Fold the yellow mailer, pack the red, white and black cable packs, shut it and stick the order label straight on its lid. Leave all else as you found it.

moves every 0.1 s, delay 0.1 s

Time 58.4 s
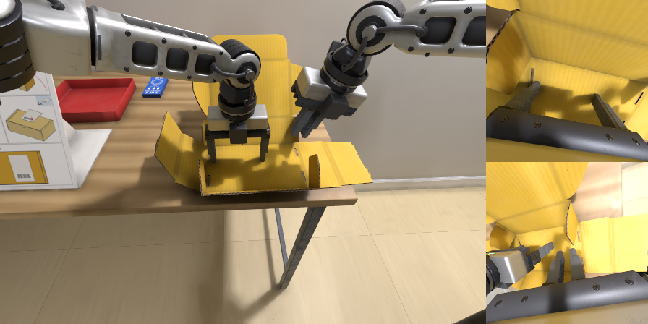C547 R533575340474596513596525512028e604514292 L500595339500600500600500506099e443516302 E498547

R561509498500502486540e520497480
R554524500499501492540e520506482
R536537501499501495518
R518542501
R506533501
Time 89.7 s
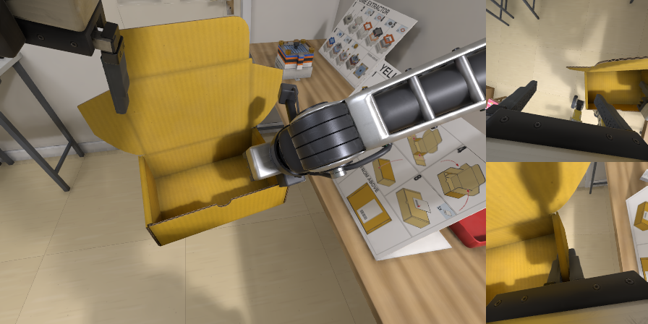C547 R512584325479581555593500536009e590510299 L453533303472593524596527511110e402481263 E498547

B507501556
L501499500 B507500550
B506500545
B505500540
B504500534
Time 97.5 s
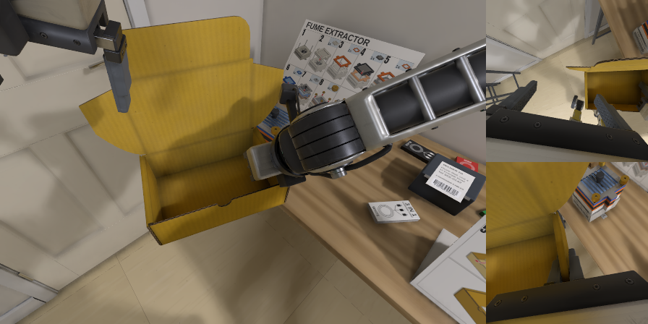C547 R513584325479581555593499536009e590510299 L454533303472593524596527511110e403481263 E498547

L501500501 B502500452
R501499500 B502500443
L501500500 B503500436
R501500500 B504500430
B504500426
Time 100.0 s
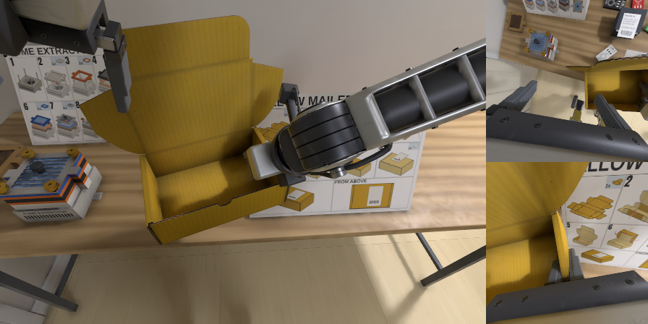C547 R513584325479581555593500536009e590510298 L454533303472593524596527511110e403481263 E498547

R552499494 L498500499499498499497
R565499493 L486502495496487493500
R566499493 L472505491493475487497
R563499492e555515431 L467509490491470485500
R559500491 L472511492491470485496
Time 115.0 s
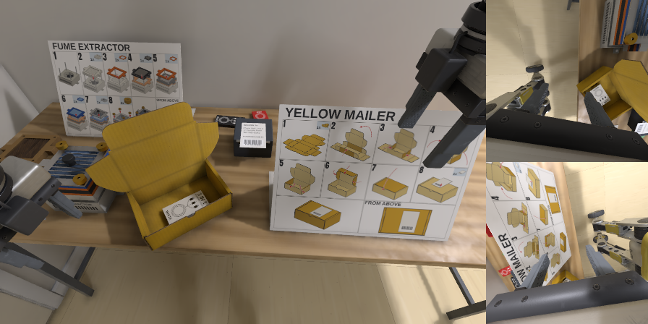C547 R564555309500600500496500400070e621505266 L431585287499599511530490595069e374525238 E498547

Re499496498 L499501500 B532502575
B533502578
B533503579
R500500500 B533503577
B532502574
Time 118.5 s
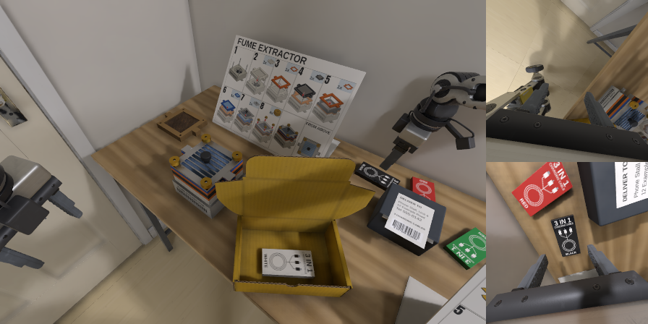C547 R601612357491599508431500428076e612530286 L431585287499599511530490595069e374525238 E498547

hold
hold
R500500499
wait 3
R499516500
R498532500500499500500
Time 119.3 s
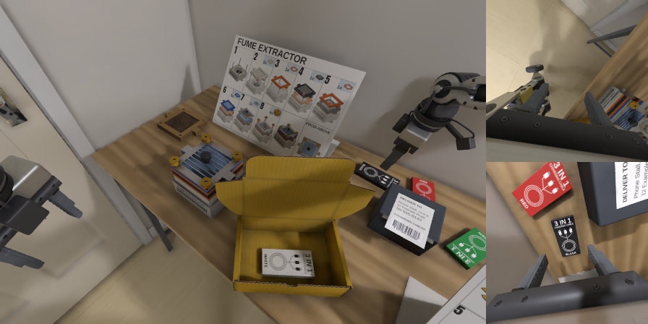C547 R601612356491599508431500428076e612530286 L431585287499599511530490595069e374525238 E498547

R498540500
R499537500e488518510
R500528499
R500517500
R500507500
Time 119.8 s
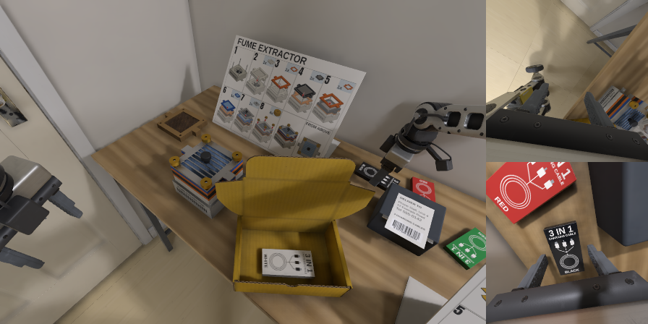C547 R601630356491599508431500427076e607539290 L431585287499599511530490595069e374525238 E498547

hold
R501500500
R501500500500500500475
hold
hold
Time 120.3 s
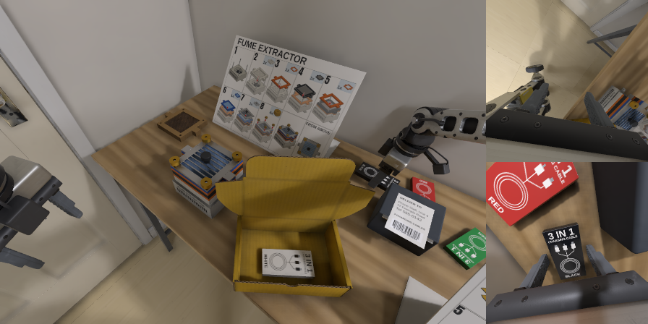C547 R601632356491599508431500427056e606540290 L431585287499599511530490595069e374525238 E498547

hold
R500497500
R500492500
R500483500
R500473500
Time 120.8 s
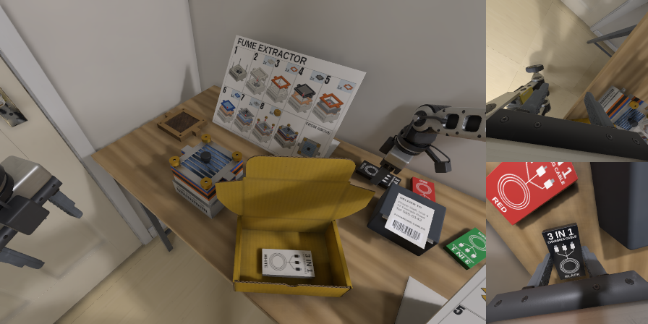C547 R601629356491599508431500427054e607539289 L431585287499599511530490595069e374525238 E498547

R500473500
R500482500
R499492500
R500497500
hold
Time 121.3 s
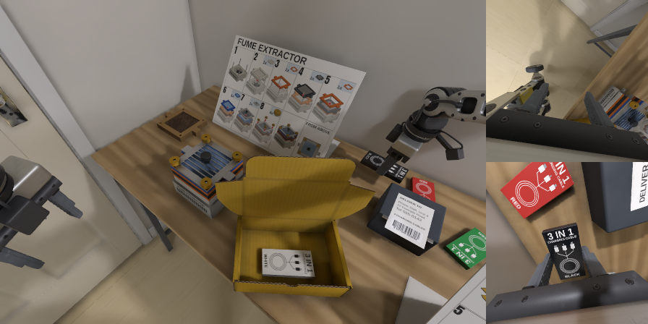C547 R601620357491599508431500427054e610533287 L431585287499599511530490595069e374525238 E498547

hold
hold
R499473497
R498446493
R494435491500499500500
R488440488500498500500
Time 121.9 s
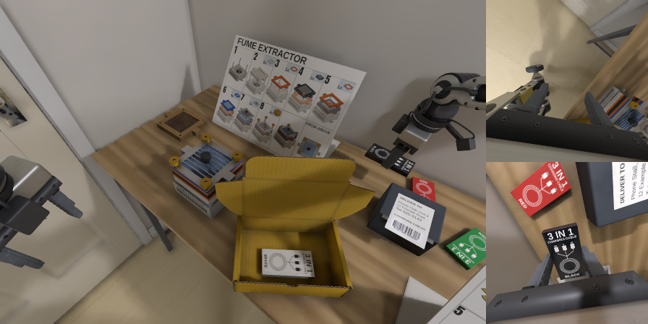C547 R600608355491599509431500427054e613527284 L431585287499599511530490595069e374525238 E498547

R479442486500496500500e509474484
R472444482499494500500e506475485
R465449478499493500500
R461456476499493500500
R456461474500491500500
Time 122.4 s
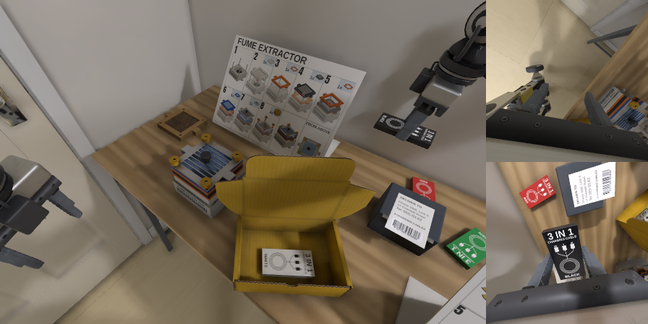C547 R589578347491599508438500422054e619514275 L431584287499599511530490595069e374525238 E498547

R452466473500489500500
R448470471499487500500e493483502
R446474469499487500500e490482505
R446481465499487501500e490484505
R448488461499487501500e490486506
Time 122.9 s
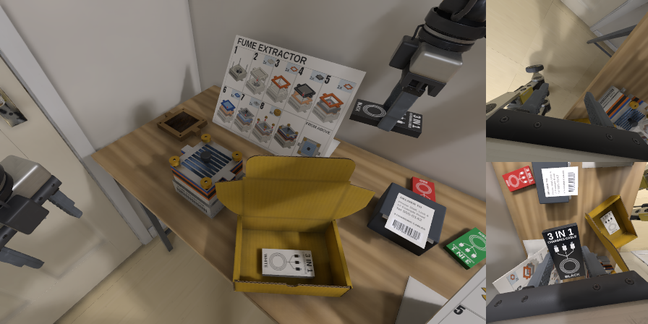C547 R563560331490599506455501411054e616506274 L431585287499599511530490595069e374525238 E498547

R451494455499486501500e490487506
R453499450500485500500
R457501449500485500500
R461505453499485501500
R470523463499487501500
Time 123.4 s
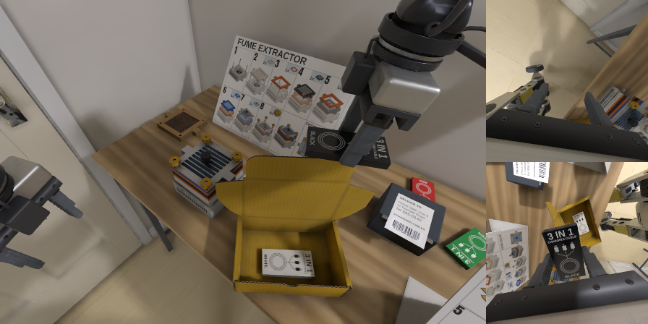C547 R538557307489599503479501402054e610499278 L431585287499599511530490595069e374525238 E498547

R478543475499490501500e484505519
R486557486499494501500e485513522
R491563494500497501500e485521524
R494564498500498501500e485527524
R496564501e485530523
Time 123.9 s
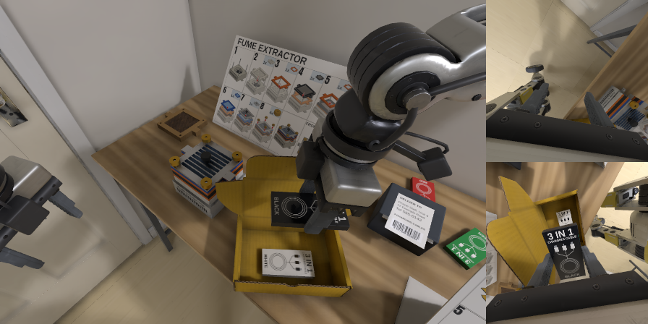C547 R527580295488599501495500400054e602503288 L431585287499599511530490595069e374525238 E498547

R498564502
R499564501
R500564501e492550513
R500560500e497555507 Le500498500
R500543500e501544500
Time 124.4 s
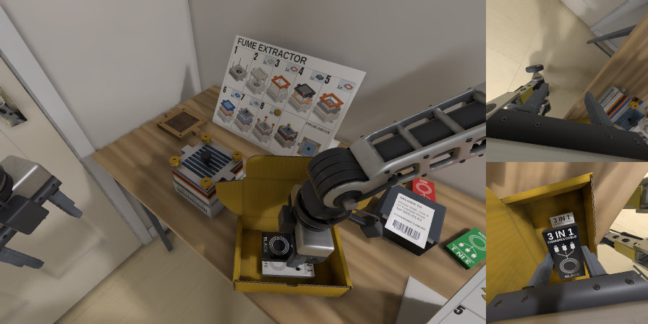C547 R526615295488599500496500400054e594523299 L431585287499599511530490595069e374525238 E498547

R500523500e502525498
R501509501
hold
hold
hold
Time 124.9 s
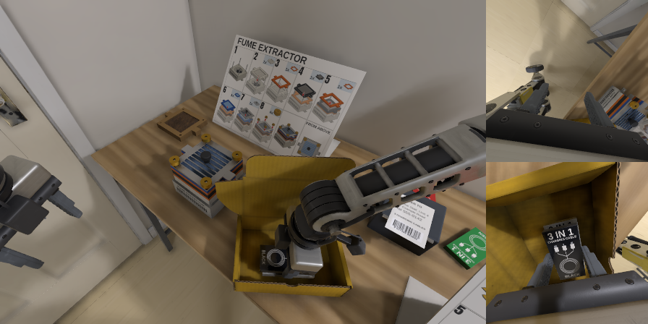C547 R526627295488599501496500400054e594536299 L431584287499599511530490595069e374524238 E498547

R500499500500500500512
hold
R500500500
hold
R500489500
R500470500
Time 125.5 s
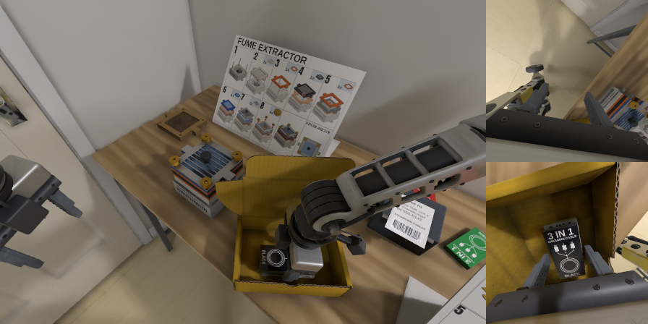C547 R526627295488599501496500400066e595535299 L431584287499599511530490595069e374524238 E498547

R499453501500500492509
R499444500499500477500e462455518
R499439499498500474503e455452516
R501436499499500483500e477456502
R505436498499500493500e500463491
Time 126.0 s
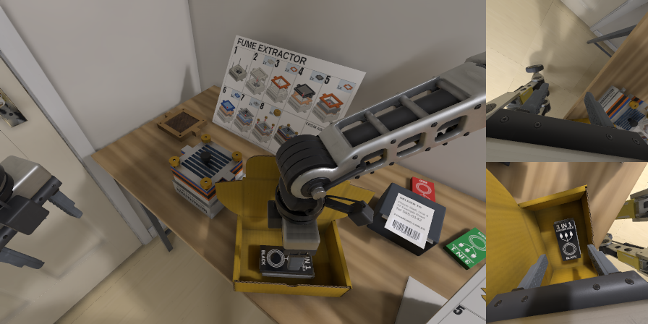C547 R526603295511599500496500400076e585518302 L431585287499599511530490595069e374524238 E498547

R506437498e511465485
R506437502499498499500e515468482
R509434508500494499500e517471479
R515444516500488500500
R523466524499484500500
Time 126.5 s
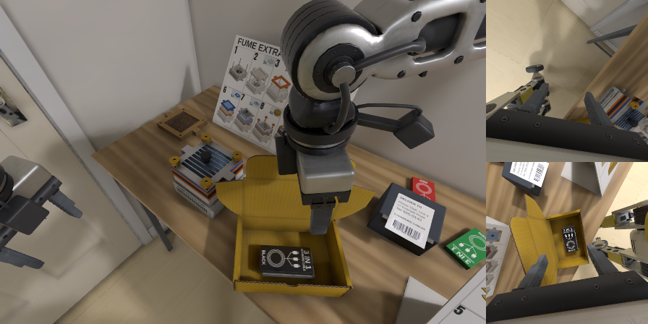C547 R529568296517598500500501400076e590500294 L431585287499599511530490595069e374524238 E498547

R532485534499481500500
R542495544500478500500
R548499547500477499500
R549500546500478499500e526514483
R549503540501479499500e524514482
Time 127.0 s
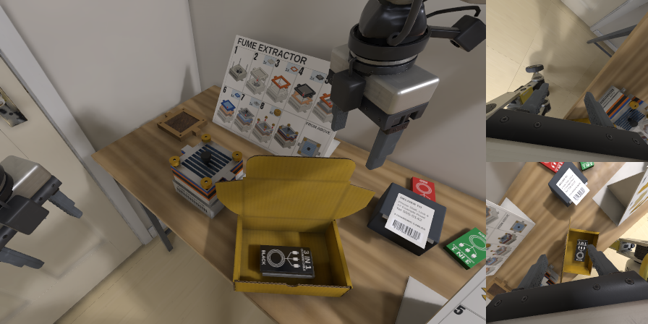C547 R547559315516599506535500406076e606505286 L431585287499599511530490595069e374525238 E498547

R552507531501481500500e525516479
R557513522500483500500e527518474
R561517515501483500500
R562522510501483499500
R561524507500483499500
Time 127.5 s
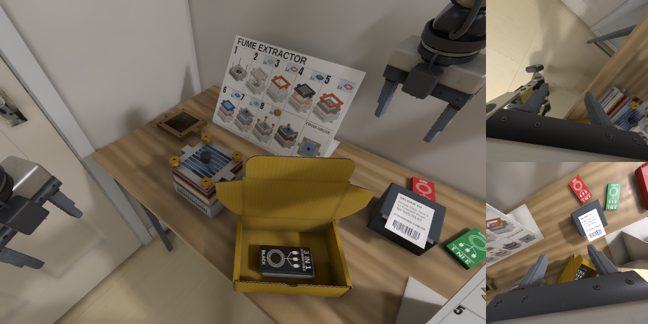C547 R576564330513599511565500424076e620514273 L431585287499599511530490595069e374525238 E498547

R558527506500484499500
R555529507500485500500
R552533507500487500500
R551539507501489499500
R545545507501490499500
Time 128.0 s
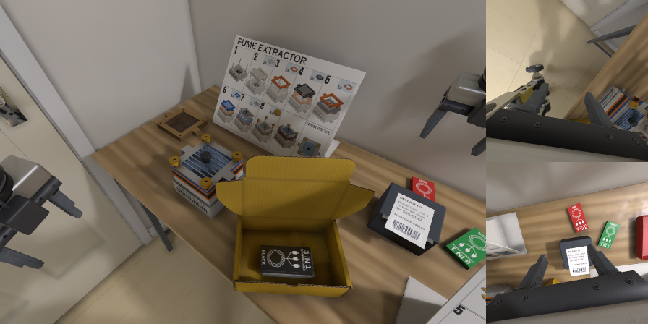C547 R607579334509599514583500445076e628524260 L431585287499599511530490595069e374525238 E498547

R537549508500491500500e499507502
R524550509500493500500e496505512
R512550511
R504541509
R501526506
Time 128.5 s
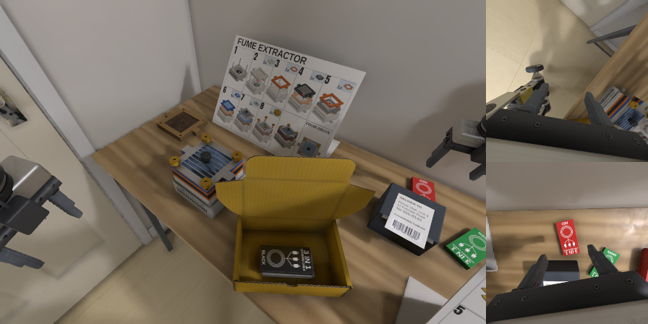C547 R624605339507599515590500456076e627528262 L431585287499599511530490595069e374525238 E498547

R500512503
hold
R499500501
hold
hold
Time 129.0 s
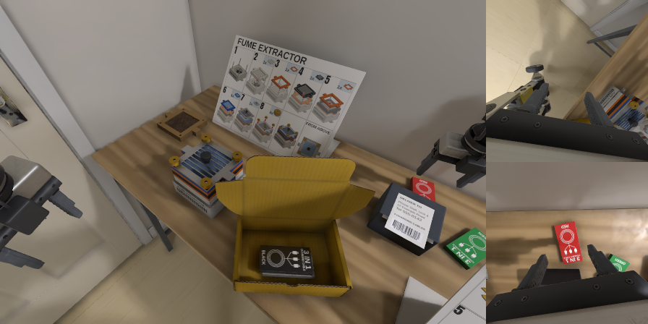C547 R624612340508598516590500456076e626530265 L431585287499599511530490595069e374524238 E498547

hold
R502516501
R504532502
R503540501
R501537501
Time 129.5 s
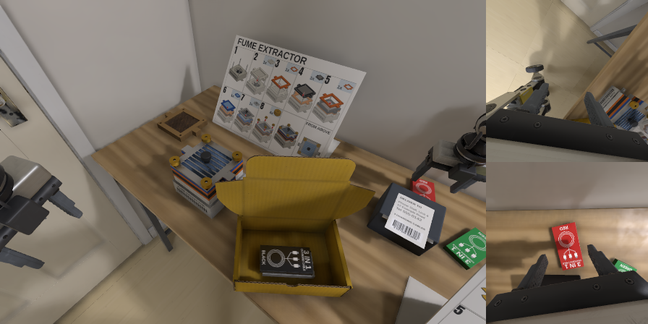C547 R625621341507599515590500456076e625532268 L431585287499599511530490595069e374524238 E498547

R500528500
R500517500
R500507500
hold
hold
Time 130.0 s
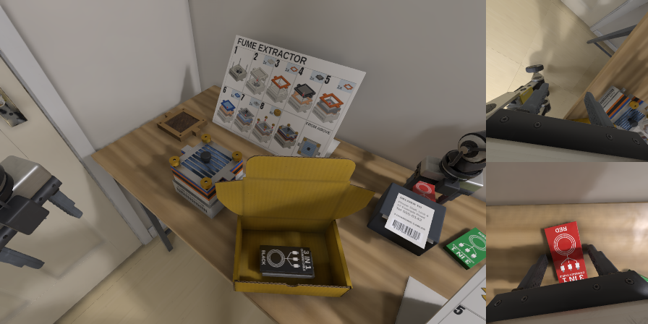C547 R625631341508598516590500456076e622538272 L431585287499599511530490595069e374524238 E498547

R500499500500500500475
hold
R500500500
hold
R500499500
R500495500
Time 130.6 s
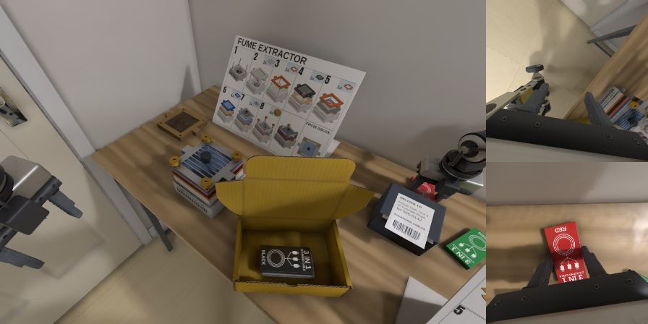C547 R625631341508598516590500456054e622537272 L431585287499599511530490595069e374524238 E498547

R500488500
R500478500
R500471500
R500477500e504489495
R500487500
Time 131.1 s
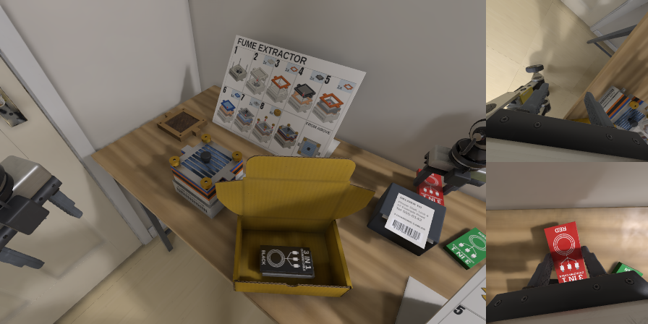C547 R625621341508598516590500456054e624534269 L431585287499599511530490595069e374524238 E498547

hold
hold
hold
hold
R499473497
R498446493
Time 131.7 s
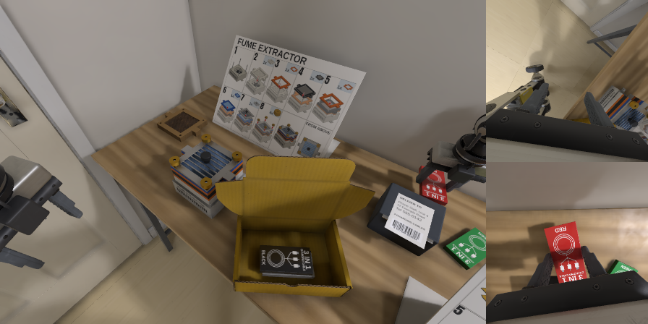C547 R625619341507598516590500456054e624532268 L431585287499599511530490595069e374524238 E498547

R494436491500502500500
R488441491500504500500
R476445492500506500500
R465447493500508500500
R455451493499509500500
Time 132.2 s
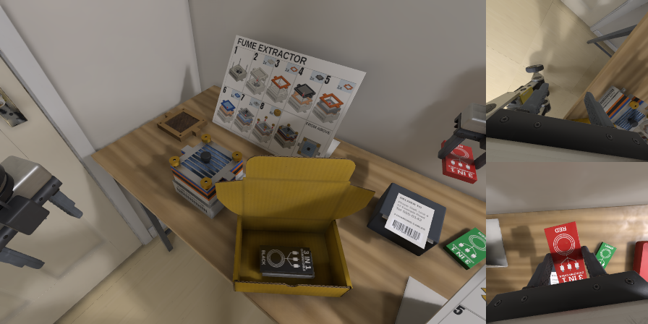C547 R620590337508598516588500452054e629526258 L431585287499599511530490595069e374524238 E498547

R449457493499510500500e494486513
R447464492500512500500e492483516
R445470492500514500500e489483521
R441474493499516500500e484482528
R438476493499516501500e479478531
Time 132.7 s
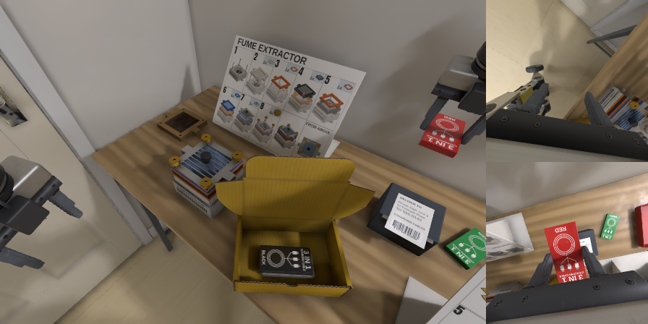C547 R593568333512598514576500435054e626519265 L431585287499599511530490595069e374524238 E498547

R437478491500516501500
R438481487500517500500
R442487480500517500500
R447493472500518501500
R450497462500520501500e475482517
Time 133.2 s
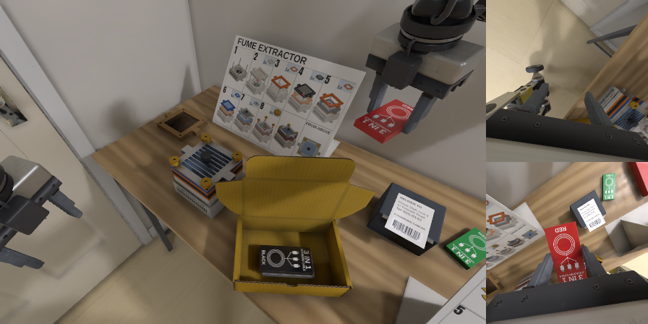C547 R561558326516598509553500415054e612508281 L431585287499599511530490595069e374524238 E498547

R450499455500522501500e473480516
R452500453500523501500e470480515
R456504455500523501500
R465517463500521500500
R474533473499518501500
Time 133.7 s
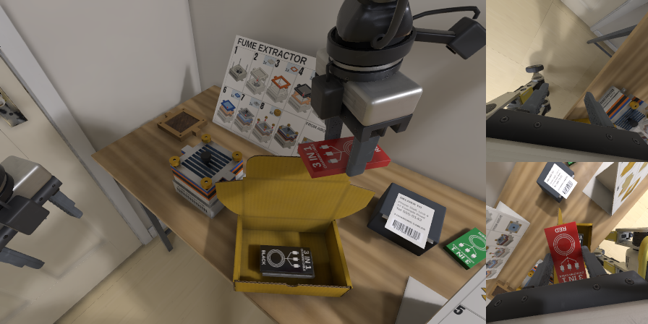C547 R535557303518598503516501401054e597498290 L431585287499599511530490595069e374524238 E498547

R484550484499513501500
R491561492500508501500e483524519
R494565497e484528518
R495564500e484532517
R496563502e485534515
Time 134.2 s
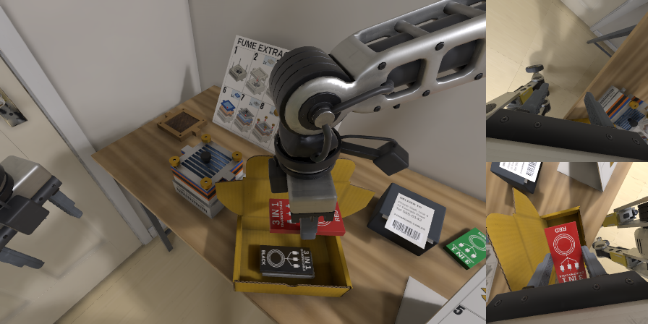C547 R527584295518598499496500400054e585506299 L431585287499599511530490595069e374524238 E498547

R498562501
R499562501
R500559500
R500542500
R500523500
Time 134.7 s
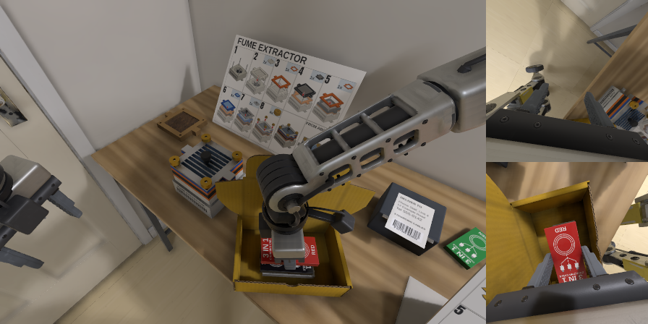C547 R526617295518598499496500400054e577526306 L431584287499599511530490595069e374524238 E498547

R500509500
hold
hold
R500499501500500500512
hold
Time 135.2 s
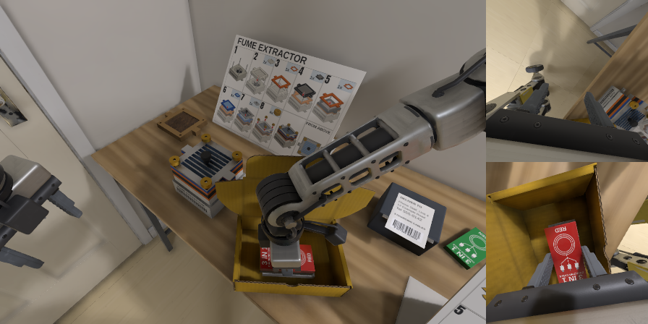C547 R526624295517598499496500400054e576531306 L431584287499599511530490595069e374524238 E498547

hold
R500500500
R500497500500500500486
R500480500
R500460499500500502500 L503498502500499500496
R501449496500500510506e531467487 L516488514498494500500
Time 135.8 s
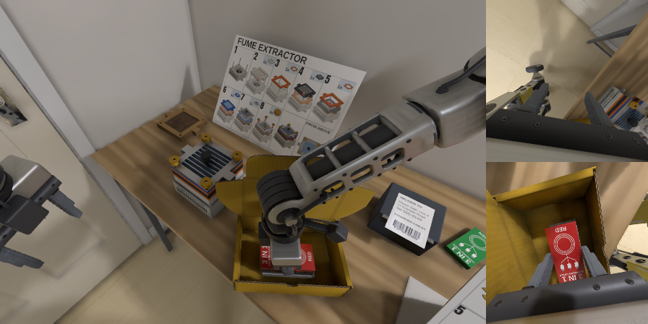C547 R526620295517598499496500400054e577528306 L431584287499599511530490595069e374524238 E498547

R502445493501500516504e548467478 L531477526496488499495
R503444493501500513500e540469477 L541472533495485499500e527466561
R504443494e525470480 L541471533495484499494
R503442496e516469482 L539472532496484498500
R503443497499500500496e510471482 L537474530496485498500
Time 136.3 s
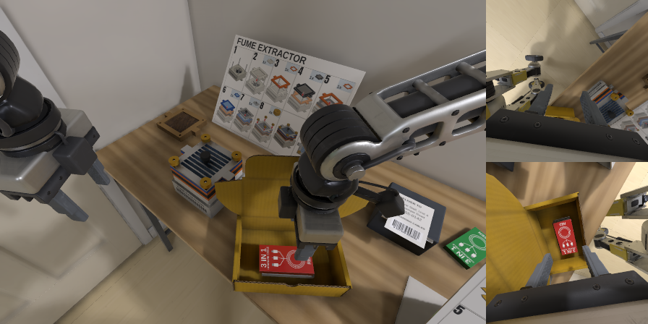C547 R527591292500600501496501400058e594511296 L446573300499600504509497600054e384510263 E498547

R502447498 L524483519498491499500
R502452499 L509494507
R500467500
R500482500
hold
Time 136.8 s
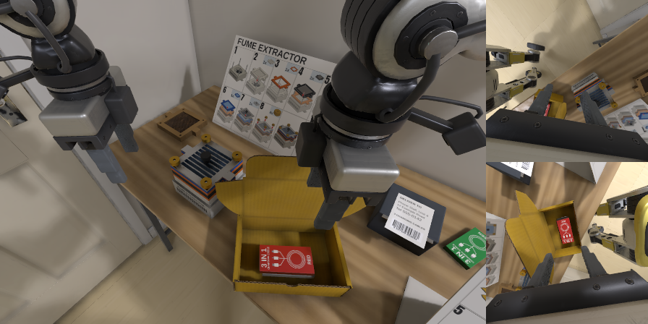C547 R528565291499600501496501400054e600500288 L457566309500600500495500600054e394504274 E498547

hold
R499500500
hold
R500500500 B499500501
B496500509
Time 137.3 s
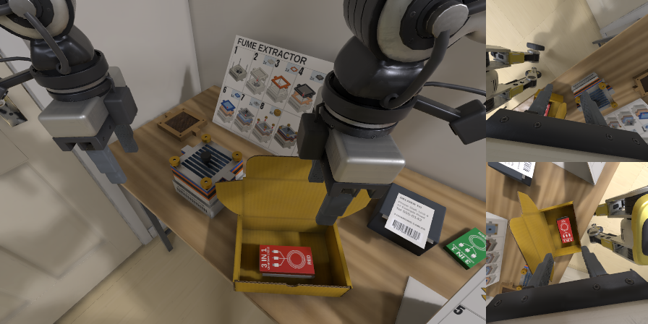C547 R528563291500600500496500400054e600499288 L457566308500600500495500600054e394504273 E498547

B490500524
B483499541
L498499498 B477499555
R499500499 B473499564
R499500500 B471498568
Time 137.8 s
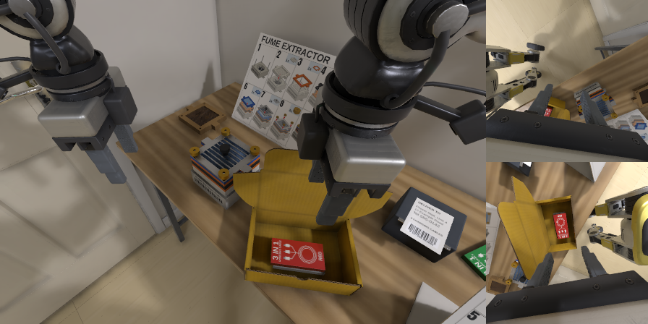C547 R528564291500600500496500400054e600499288 L457566308500600500495500600054e394504273 E498547

B471498567
B474498561
B479499550
B485500535
L501501501 B493500518
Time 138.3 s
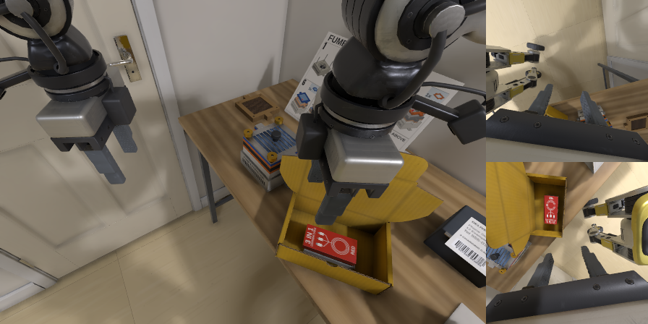C547 R528563292500600500496500400054e600499289 L456566308500600501495499600054e394504273 E498547

R501500500 B497500501
L502501502 B496500485
L501500501 B492500470
R501500499 L501499499 B487500456
B483501445
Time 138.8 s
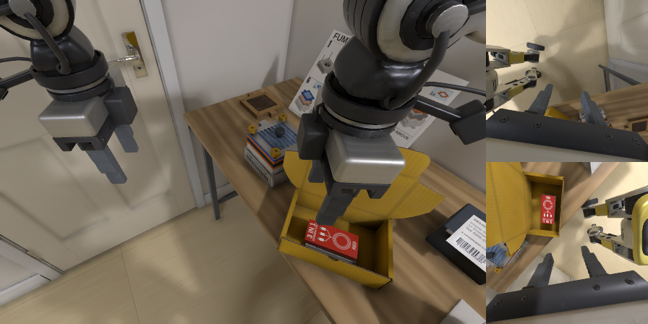C547 R528563291500600500496500400054e600499288 L457566308500600500495500600054e394504273 E498547

B480501436
B478501429
L501500500 B477502426
R501499499 B478502426
B479502430
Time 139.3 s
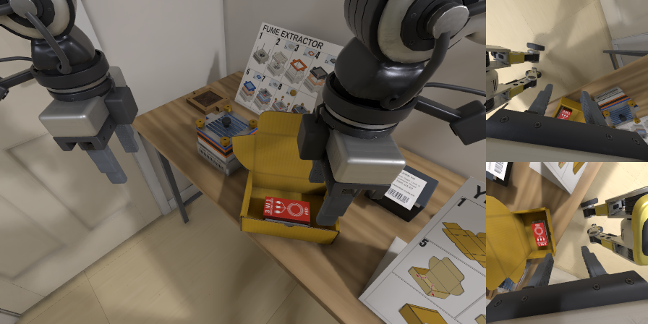C547 R528564291500600500496500400054e600499288 L457566309500600500495500600054e394504274 E498547

L499500500 B481501437
B484501446
B487500457
R499501501 B491500471
L499500500 B496500486
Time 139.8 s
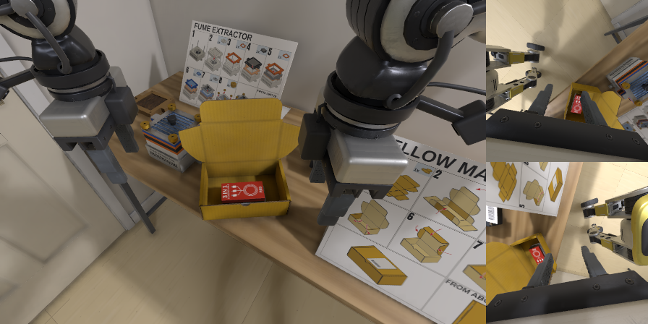C547 R528563291499600500496500400054e600499288 L457566309500600500495500600054e394504274 E498547

R498500501 L498500500
hold
hold
hold
hold
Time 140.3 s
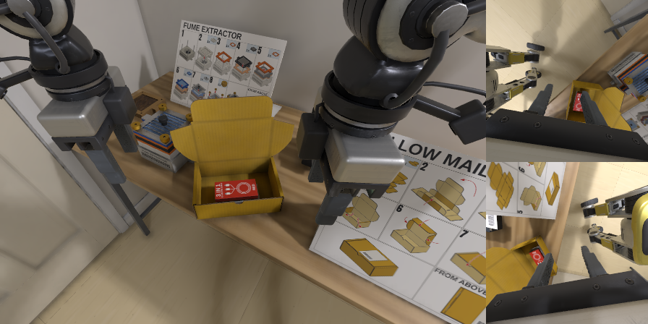C547 R528563291500600500496500400054e600499288 L457566308500600500495500600054e394504273 E498547

hold
R500501500 L500501500
R500505500e500505500 L500505500e500505500
R500512500e500512500 L500512500e500512500
R500518500e500519500 L500519500e500519500
R500524500e500522501 L500524500e500522500
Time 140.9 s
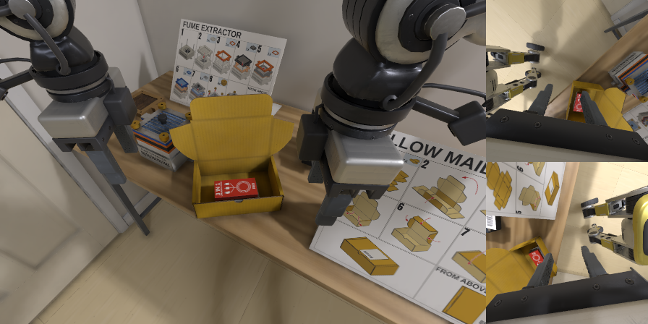C547 R528564291500600500496500400054e599499288 L457566308500600501495500600054e394504273 E498547

R500527500e500524501 L500527500e500524501
R500525500e500523501 L500525500e500524501
R500522500e500522500 L500522500e500522500
R500520500e500521500 L500520500e500520499
R500520500e500521500 L500520500e500521500
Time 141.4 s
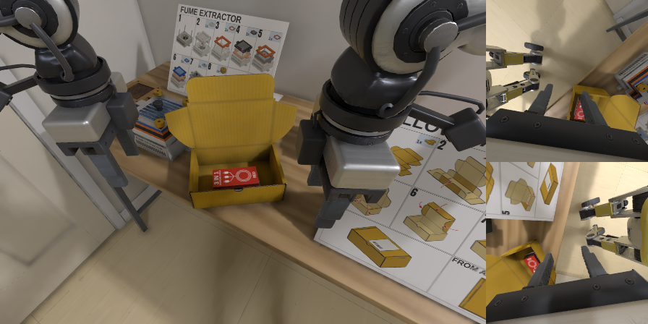C547 R528565291500600500496500400054e599500289 L457568308500600500495500600054e394505274 E498547

R500519501e500520500 L500520500e500520500
R500520501e500520500 L500520500e500520500
R500520500e500520500 L500519500e500520500
R500519499e500519500 L500519500e500520500
R500515500e500517499 L500516500e500518499
